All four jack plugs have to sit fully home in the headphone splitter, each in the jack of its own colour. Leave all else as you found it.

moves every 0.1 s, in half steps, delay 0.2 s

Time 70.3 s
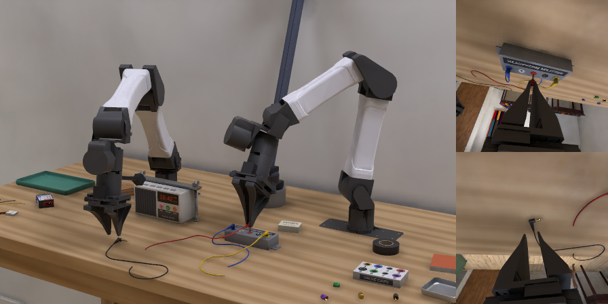C514 R434656668495599485597502478022 L513650668469583455586504449007

hold
L514518504502500492500
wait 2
R503514498500500500500 L508520502501500495500
R506528499502500499500 L504524500
R506532499 L509532499500498493500
R507530500502498499500 L516540500503498489500
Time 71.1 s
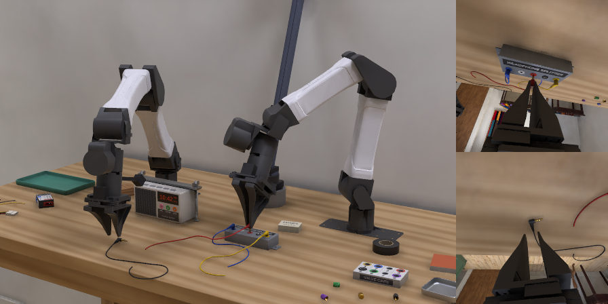C514 R434657668495599485598501478022 L513651668469584455586504449007

R506528503 L525544499504498486500
R505526504 L533552502503498482500
R504520502503500498500 L539558503504496479500
R504516502503500498478 L543562503505496476500
L548564502505496476500
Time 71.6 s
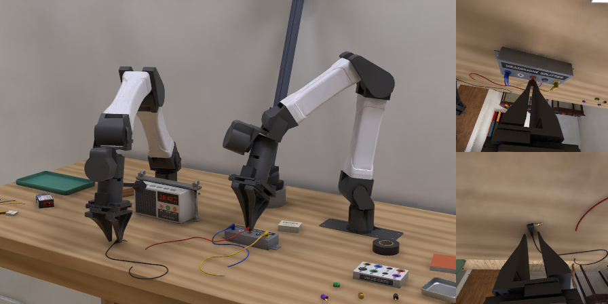C514 R434660667495599485598501478022 L513653668470584455586503449007

R500500500500500500500 L500500500500500500500
hold
hold
hold
hold
R500502500 L497496499499500503500
R503504501 L495490499
R503504501499498498500 L495490499
hold
L499496498
L502500499500500500500
R503504501 L502502499
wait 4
R509480499501504497500 L503502501500500500510
R517458497503510494500
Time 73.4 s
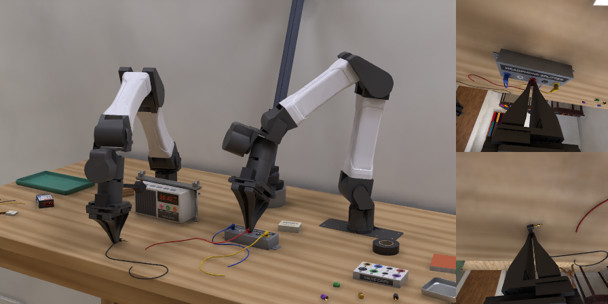C514 R434660667496599485598501479004 L513653668470584455586503449007

R529444495505520488500
R544450488506528483500 L502498499499500498500
R555468491509532479500 L501484502497504495500
R559484494512534477500 L501468502492508491500
R556492497513534479500 L495458503485516486500
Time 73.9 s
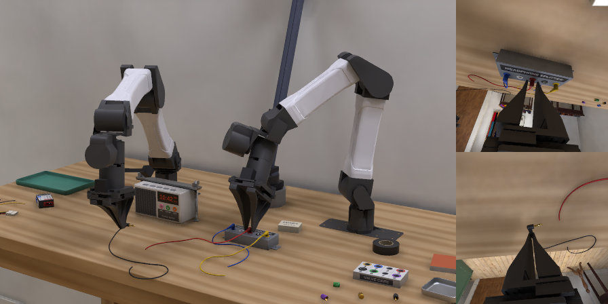C514 R442649666504599489592492462004 L513653668471584455586501448017

R554492494511532480500 L490460503479522480504
R556490493511532480500 L489468504477526476500
R557490490510532478500 L490476503478528474500
R558490492510534478500 L491480501477528472500
R558492492510534478500 L491482501477528472500
